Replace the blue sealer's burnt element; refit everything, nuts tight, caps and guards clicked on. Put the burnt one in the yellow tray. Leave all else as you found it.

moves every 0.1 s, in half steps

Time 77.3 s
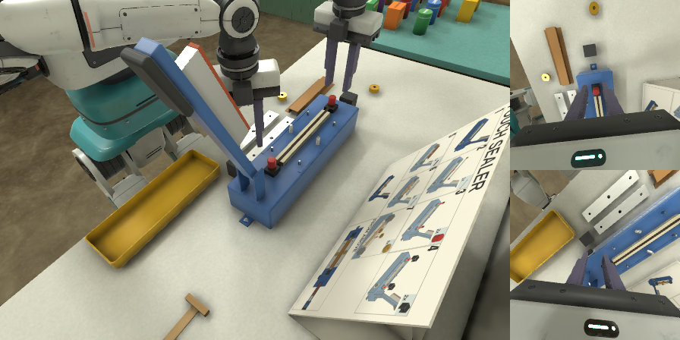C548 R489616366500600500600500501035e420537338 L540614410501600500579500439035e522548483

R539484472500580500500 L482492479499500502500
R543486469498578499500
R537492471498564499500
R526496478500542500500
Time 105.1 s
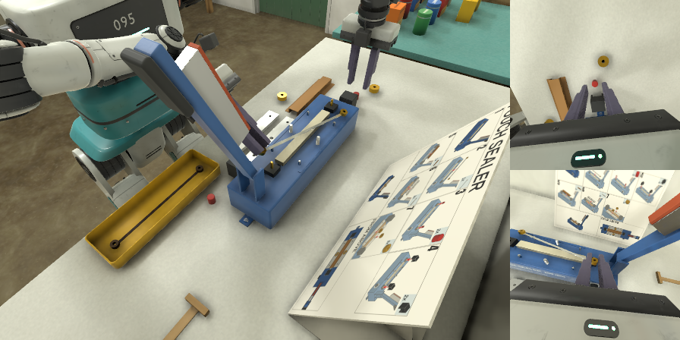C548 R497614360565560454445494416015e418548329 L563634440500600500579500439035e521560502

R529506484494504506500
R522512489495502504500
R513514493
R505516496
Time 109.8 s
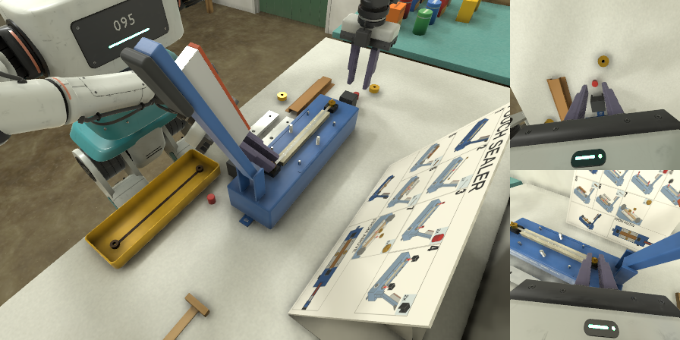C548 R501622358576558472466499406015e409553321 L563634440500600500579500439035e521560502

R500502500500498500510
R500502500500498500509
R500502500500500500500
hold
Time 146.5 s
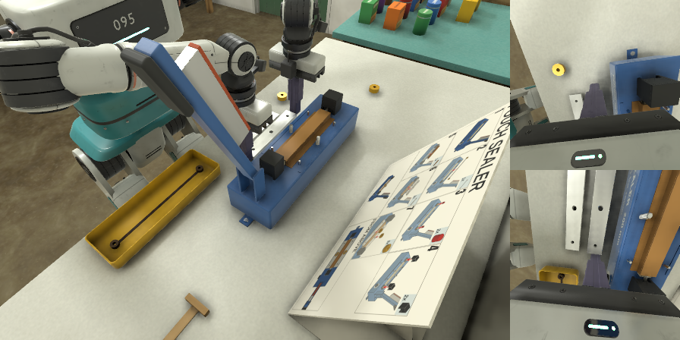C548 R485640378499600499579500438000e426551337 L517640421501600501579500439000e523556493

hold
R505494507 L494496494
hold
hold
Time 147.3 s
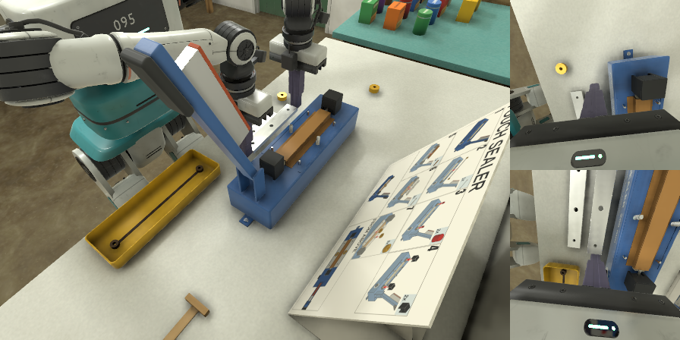C548 R485633378499600499579500438000e426549337 L518633420501600501579500439000e522554493

R523412492 L513412477
R538406478 L530408464
R553416463 L545416449
R568436449 L559436437
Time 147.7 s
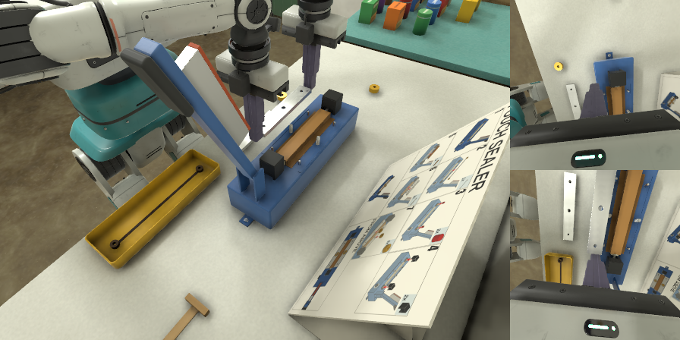C548 R494614370499600499579500438000e425543339 L526614412501600501579500439000e521547488

R576458442 L568460428e503480430
R579486441 L569486426e501486425
R572508446 L561506433
R548522468 L540520454
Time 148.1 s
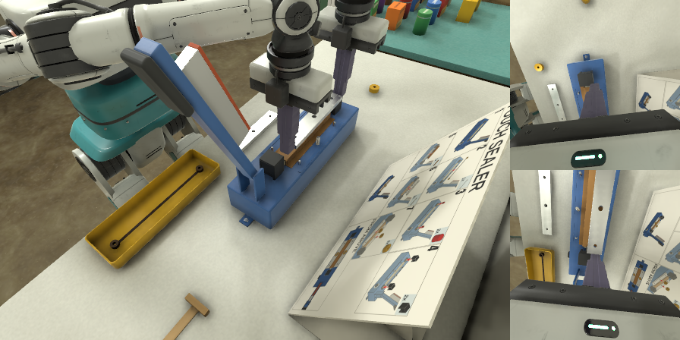C548 R508613357499600500579501438000e434549349 L541613399500600502579501439000e522545472

R526528490 L516526475
R513524501 L502524488
R506518506 L498518492
R505510507 L495510493
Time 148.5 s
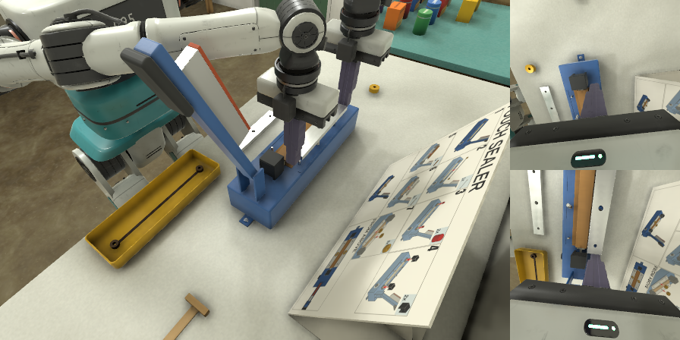C548 R510618356499600499579500438000e436553350 L543618398500600501579500439000e523548470

hold
R504500509
hold
hold
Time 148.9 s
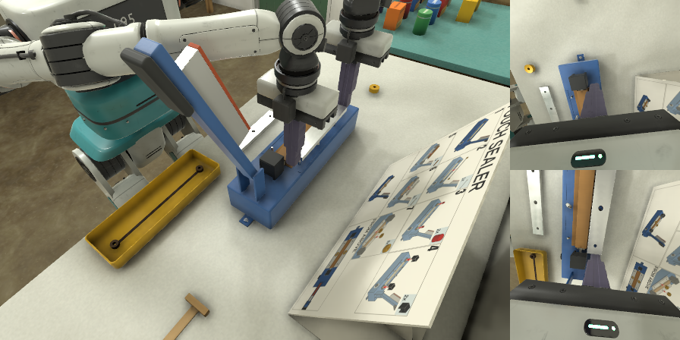C548 R510618355499600499579500438000e436553350 L543618398501600501579500439000e523548470

R504506509 L494506494
R504514509 L494514494
R505520507 L495520493
R505522507 L495520493
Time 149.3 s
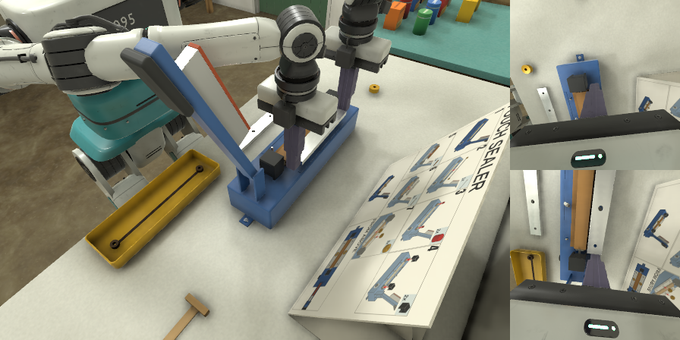C548 R510622355499600499579500438000e436554349 L543622398501600501579500439000e524549470

R502522508 L494522494
R504522509 L494522494
R504520509 L496520495
R504516509 L497516494
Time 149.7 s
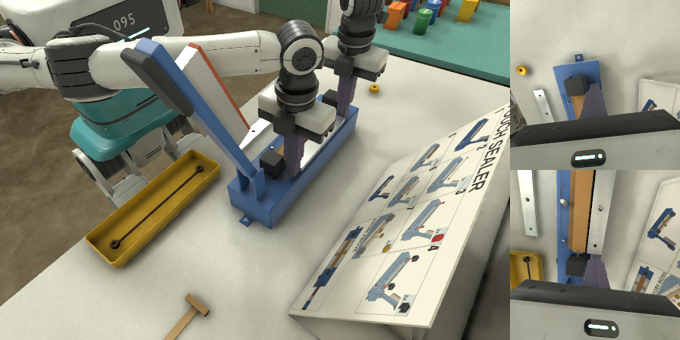C548 R510626355500600499579500438000e436557348 L543626398501600501579500439000e524551470

R502510508 L494510494
L494502494
hold
hold
R502500504 L498500499
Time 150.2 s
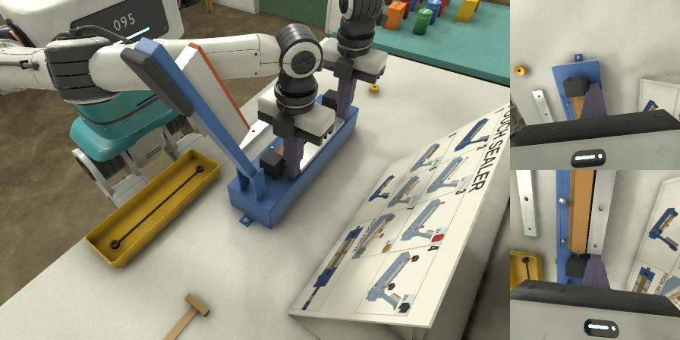C548 R510627356500600499579500438000e436557348 L543627398501600501579500439000e524552470

R498500499 L502500501e498492503
R496500495 L504500505e499494506
R493496492 L507496508
R496486495 L505486507
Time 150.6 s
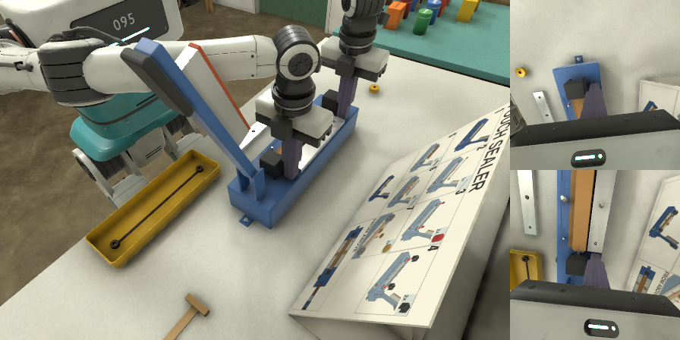C548 R509627355500600500579500439000e434557346 L544627399500600500579500439000e524551471

R498472499 L501472503
R498454499 L500454500
R498442499 L500442500
R496446502 L495446504
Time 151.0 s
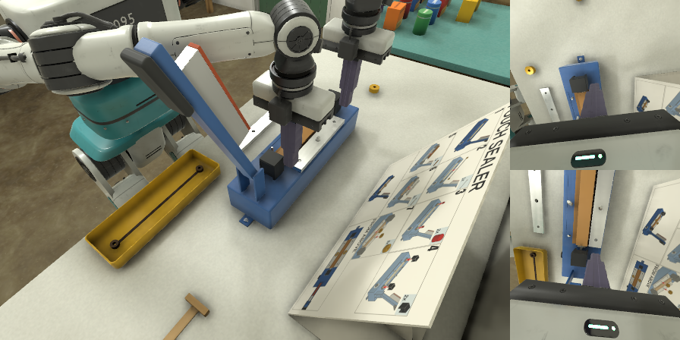C548 R509616354500600500579500438000e434552347 L544616399500600500579500439000e523548472

R490458510 L488458509
R468476528 L467476525e494484531
R446494543 L448494544e493486553
R433508554e458468460 L434508557
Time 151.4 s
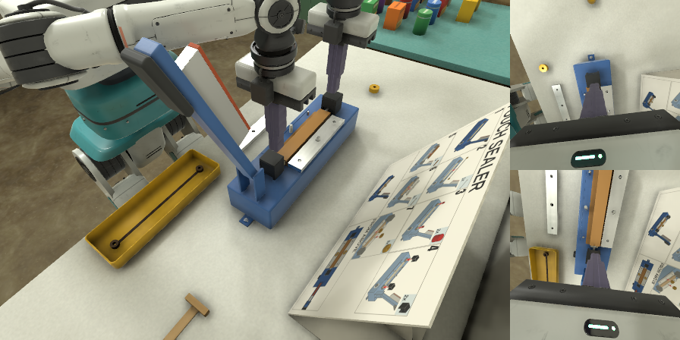C548 R500612362501600500579499439000e429546342 L535612406500600500579499439000e522545479

R428518558 L429520561
R427528560 L427528560
R427534560 L428534558
R430540559 L431538557
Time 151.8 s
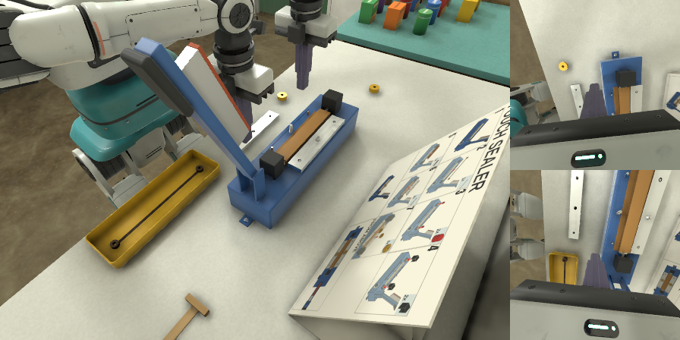C548 R486618373501600500579499438000e421542336 L521618418501600500579499439000e521549493

R434544557 L432542556e491520548
R440548549 L440550549
R449550542 L450552540
R467544525 L466544527
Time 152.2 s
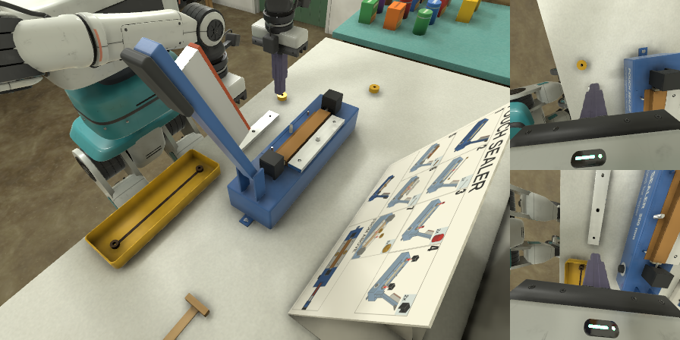C548 R472629385501600500579499439000e420542334 L506629429500600500579500439000e519554503

R484532512 L486530513
R495516504 L495516504
hold
hold
R500500500
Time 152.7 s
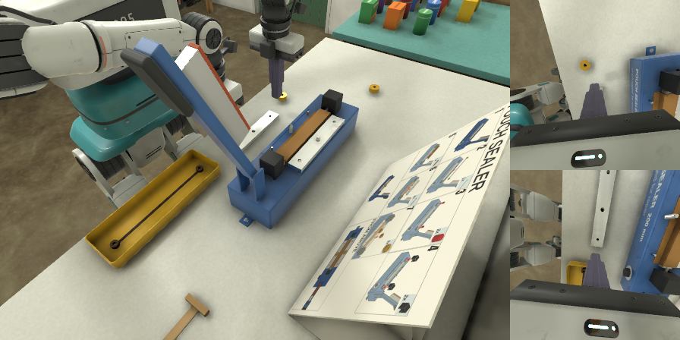C548 R471632386500600500579500438000e420544334 L505632430500600500579500439000e519556504

R500504500 L501502498
R500514500e502500504 L500514500
R500528500 L500530500
R500544500 L500544500
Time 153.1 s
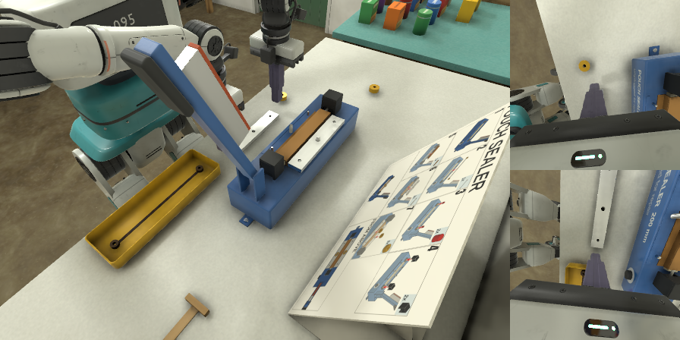C548 R471636386500600500579500438000e421545334 L505636430500600500579500439000e520557503

R499552502 L500550500e505508487
R499544502 L500542500
R500528500 L500528500
R503514502 L498514496
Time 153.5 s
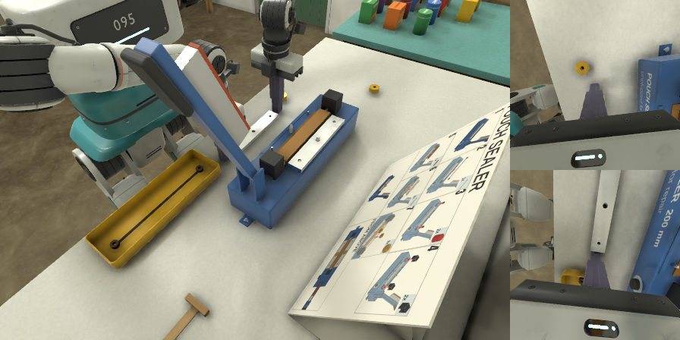C548 R471645386500600500579500439000e424549334 L505645430500600500579500439000e521559501

R507502508 L493504492
R507500511 L493500489
R507498508 L493498492
R505492507 L495492493
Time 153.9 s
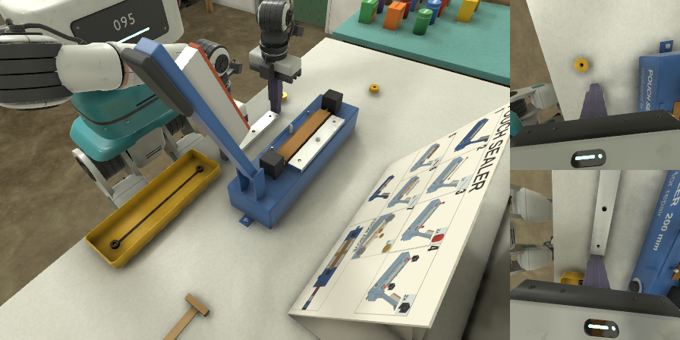C548 R472645387499600499579500438000e425550336 L504645429500600501579500439000e522558499

R507484508 L495484493
R507476508 L494476494497502501500
R507470508 L494472494
R507470508 L497472494
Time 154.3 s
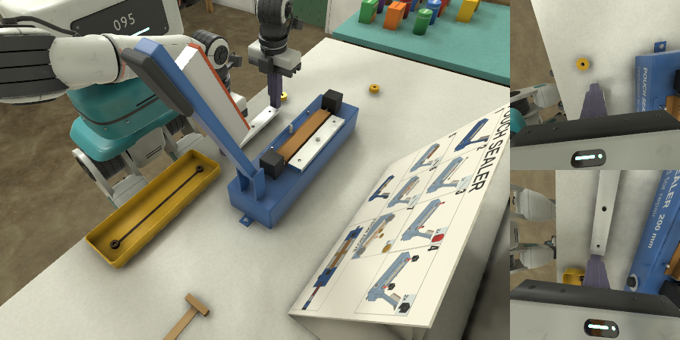C548 R472641387499600499579500438000e424548336 L504640429501600501579500438000e521557499

R507474508 L497474494
R507484508 L495484493
R505492507
hold
hold
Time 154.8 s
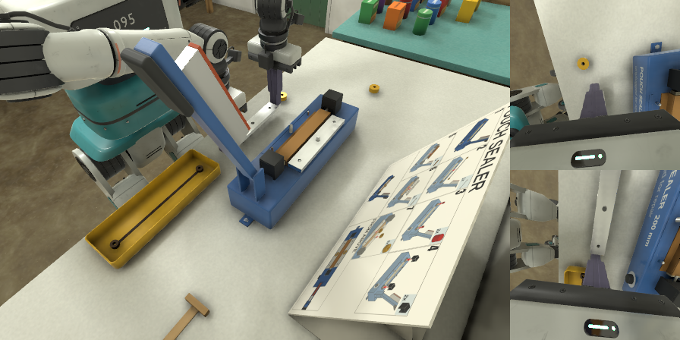C548 R471638387499600499579500438000e424546336 L504638429501600501579500438000e521556500

R512484502 L501484489
R522468494 L511470481
R539450480 L528452467
R555436467 L544438454e501468470
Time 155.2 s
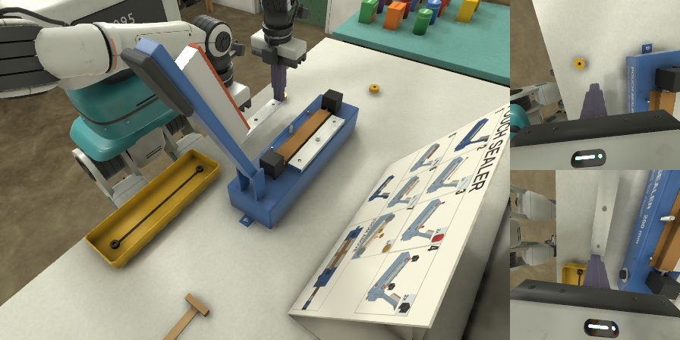C548 R475632384499600499579500438000e423545335 L508632426501600501579500438000e521554498

R565432459 L555432444e501464462
R569434454 L559434439e502468455
R569444454 L559444441
R564458460 L552458444
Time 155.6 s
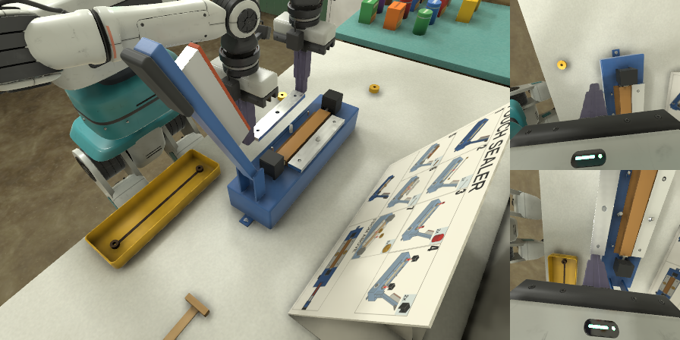C548 R489619373499600499579500438000e424544338 L522619415501600501579500439000e521547489

R544484474 L534484460
R526504490 L516504475
R513506501 L505506487
R508502507 L498500492497500501500
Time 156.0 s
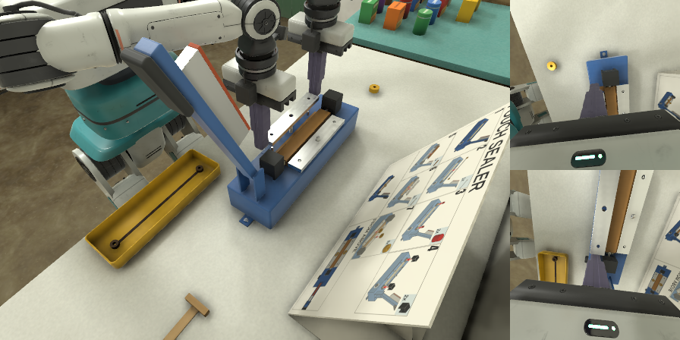C548 R495618368499600499579500438000e426546339 L527618410501600501579500439000e522547484

hold
R505498507
R505498507 L494500494
R505504507 L494506494
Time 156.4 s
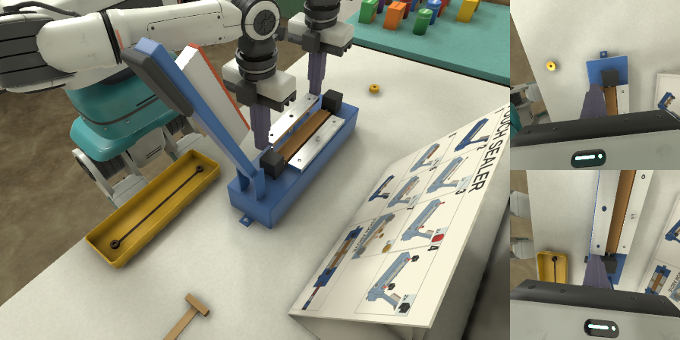C548 R495618368499600499579500438000e426546339 L527618410501600501579500439000e522547484

R502512508 L492512493
R502518508 L492518493
R504520509 L495520493
R504522509 L497522494
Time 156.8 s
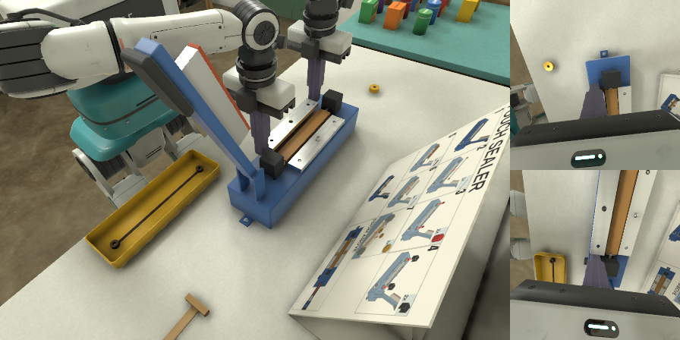C548 R495623368499600499579500438000e426547339 L527623410501600501579500439000e523549484

R504522509 L494522494
R505520507 L494518494
R505516507 L494516494e500500500
R504510509 L494510494
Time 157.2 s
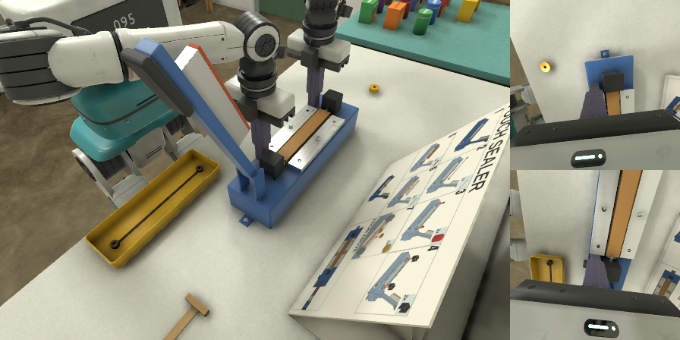C548 R495627368499600499579500438000e427550338 L527627410501600501579500439000e523550484

hold
hold
R502498504 L499498497
R499498502 L502498501
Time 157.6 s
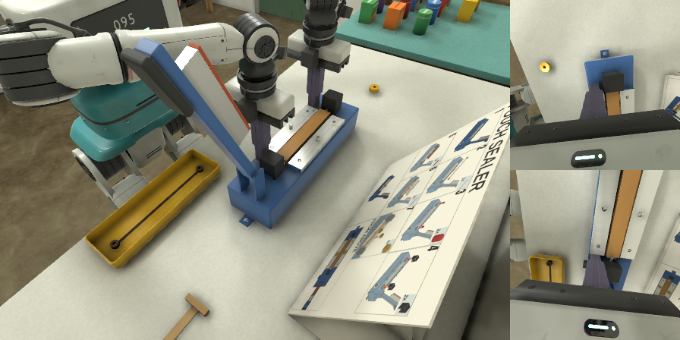C548 R495627368500600499579500438000e427550338 L527627410501600501579500439000e523550484

R495498497 L503498506
R493496492 L506496510
R497484494 L505484507
R499468497 L502468501
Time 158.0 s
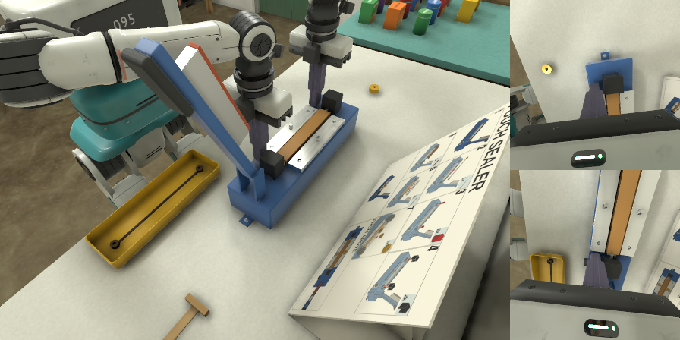C548 R494625367500600500579500439000e425549336 L528625411500600500579500439000e523550486

R498450499e495472509 L500450500
R497440501e494466510 L502440501
R490450510 L508450507
R478466519500500500538 L519468515500500500540
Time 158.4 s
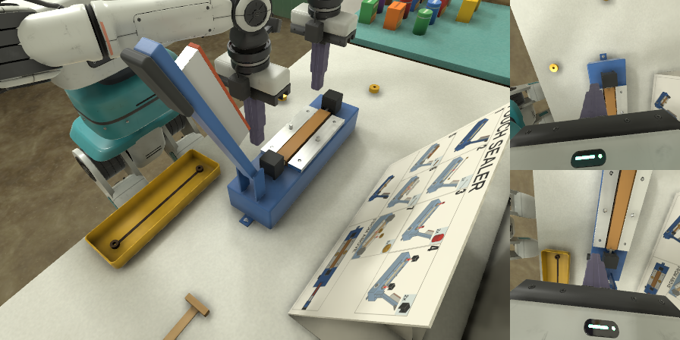C548 R492614368500600500579500438000e423543338 L529614412500600500579500438000e522547487

R454480536 L546492533500500500540
R436486553 L569510548500500500540e497514533
R433488554 L580524557500500500540
R436492540 L584528559500500500524
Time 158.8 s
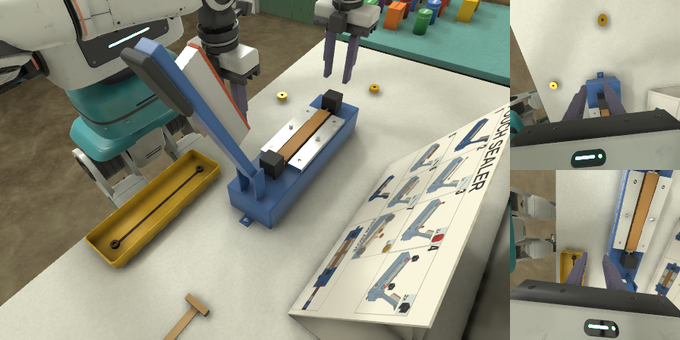C548 R480611377501600500579499439037e418537335 L542615421500600500579500439040e521550494

R443496503 L583534561
R448498462 L581534560
R447500436 L582536558e498516515
R446500428501500503500e433502455 L582538558501498498500e501512507
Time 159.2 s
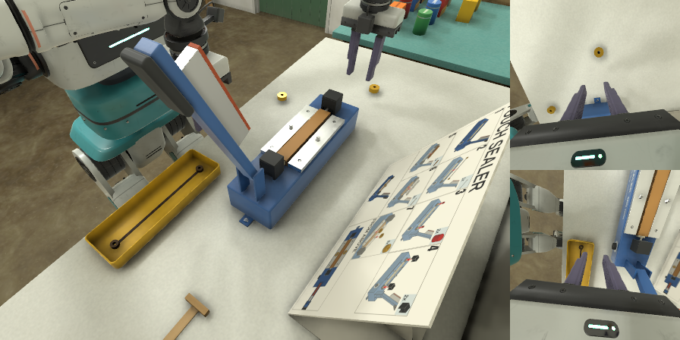C548 R467610369501600500579499438038e407536327 L563624436499600500579501439043e521556498

R459500442 L579538556
R474500465 L571538549
R487502483 L553532537
L531522522
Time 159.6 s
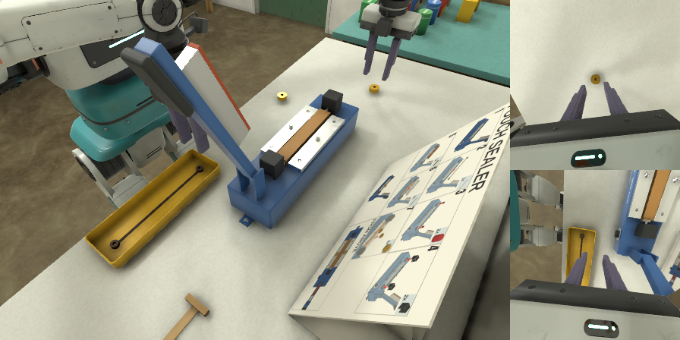C548 R462610362500600500579500438038e398537322 L576632446499600500579501439043e522559498

L514510508
hold
L500500500
hold
L500502500
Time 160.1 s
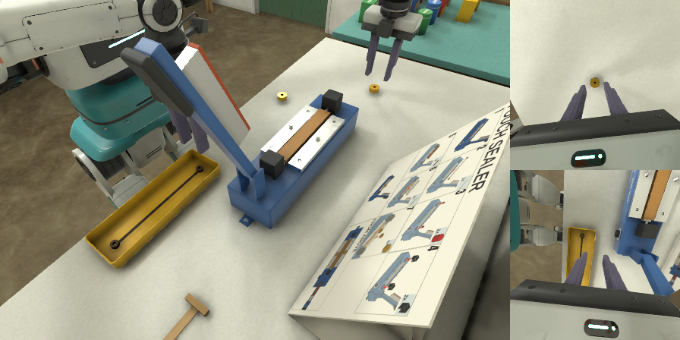C548 R462610362500600500579500438038e399537322 L577632447500600500579500439043e522560498

L500512500
L498526499
L500540500
L500546500
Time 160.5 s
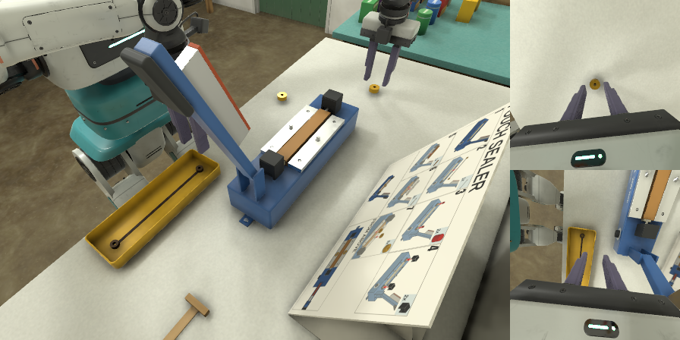C548 R462610362500600500579500438038e399537322 L577638447500600500579500439043e523562497

L500538500
L500524500e502502497
L500512500e498494499
Le500498500
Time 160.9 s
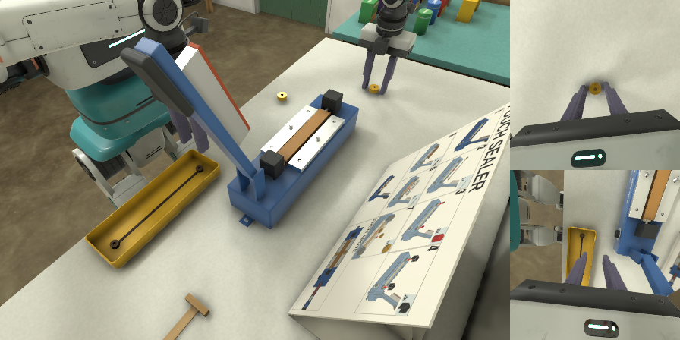C548 R462610362500600500579500438038e399537322 L577644447500600500579500439043e523563497

hold
L500500500500500500460
L500500500500500500460
L500500500500500500460
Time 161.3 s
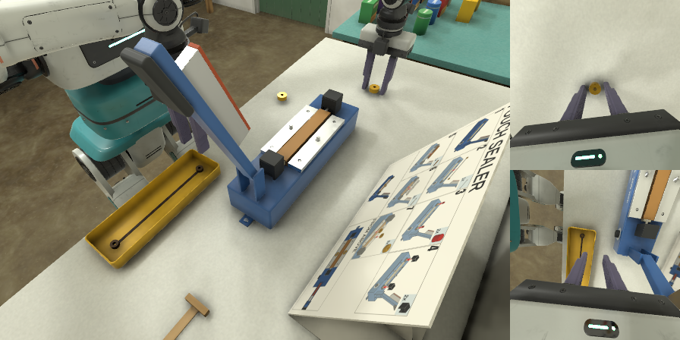C548 R462610362500600500579500438038e399537322 L577644447500600500579500439043e523563497

hold
L500500500500500500472
hold
L500496500
L500486500
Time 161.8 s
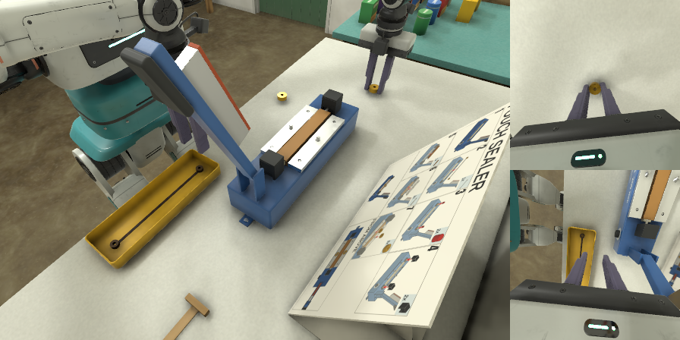C548 R462610362500600500579500439038e399537322 L577644447500600500579500439027e523563497

L500472500
L500466500
L500468500
L500480500
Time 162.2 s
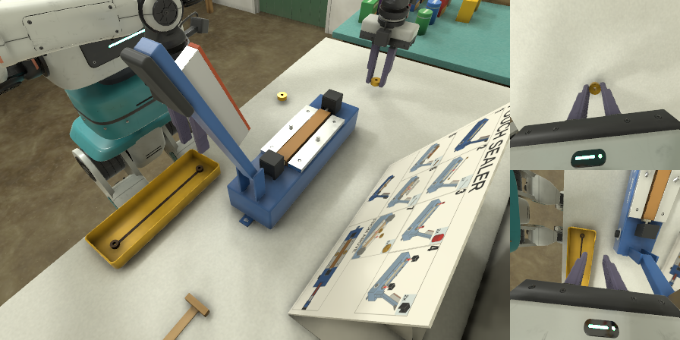C548 R462610362500600500579500438038e399537322 L577637447500600500579500439027e522561498

hold
L500500500
hold
L500498500
L498486496500496500500
L493470492500488500500
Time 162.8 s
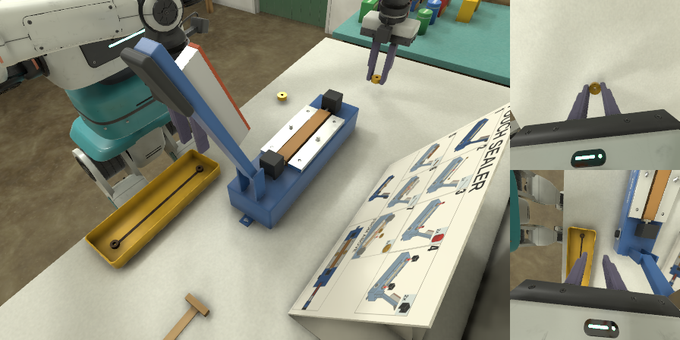C548 R462610362500600500579500438038e399537322 L577636447500600500580500440027e522561498

L482452476500466500500
L469440457500442500500e498470487
L460442445500424500500e500468479
L454452439500416500500e500470475
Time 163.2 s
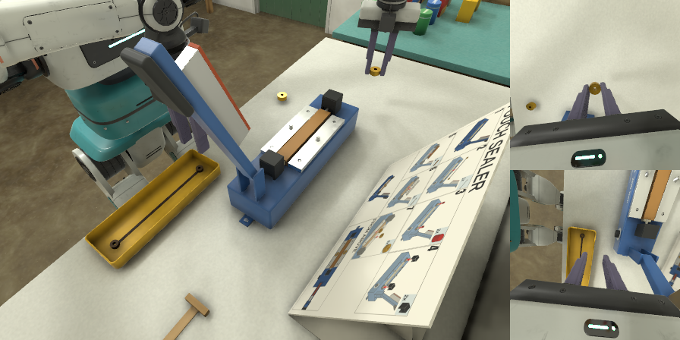C548 R462610362500600500579500438038e399537322 L571624438501600500597499476027e522555496

L453464437500412500500e501472470
L453470437499412502500e502476469
L452474438499412502500e501476466
L452476438499410502500e500474463
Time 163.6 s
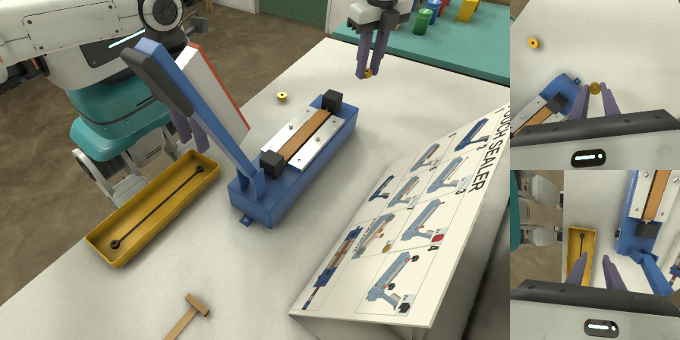C548 R462610362500600500579500438038e399537322 L562617426500600500594499534027e522549489

L453480437500410500500e499476461
L455482438500412500500e498478460
L455486438499412502500e494476458
L453488437497410501500e492474457
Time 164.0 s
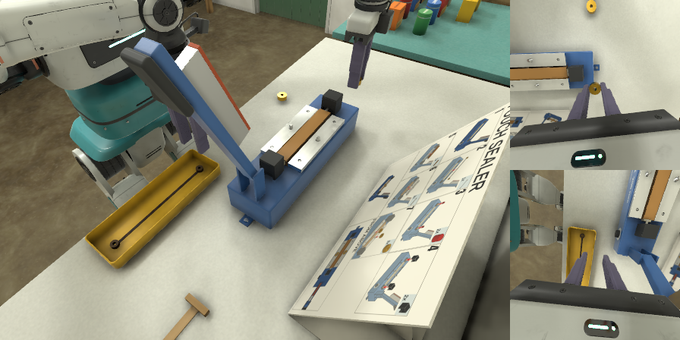C548 R462610362500600500579500438038e399537322 L550612410500600501544499590027e521544479

L453490437500410500500e491476456
L452492438500412500500e489476450
L455494438500412500500e487478449
L455496438498412499500e486478448
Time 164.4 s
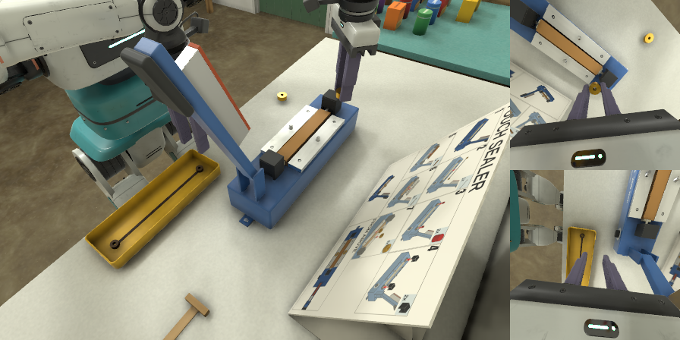C548 R462610362500600500579500438038e399537322 L540611396500600501478499598027e519538468

L455502438497410501500e483480449
L454506439497412501500
L456514440500416500500e488502447
L460522445500422500500
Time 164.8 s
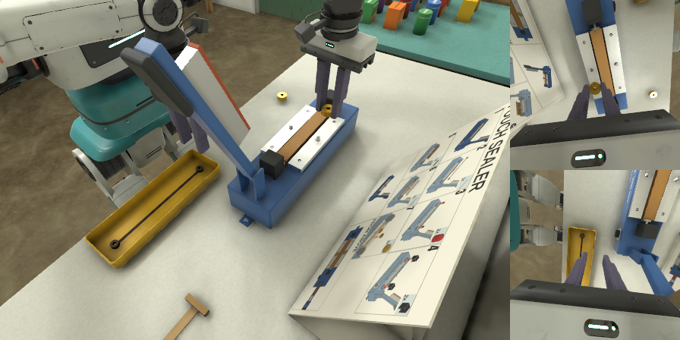C548 R462610362500600500579500438038e399537322 L531612384500600500428500569027e516536456

L473528462498446499500
L484526479498472499500
L494514494499488502500
L498504499
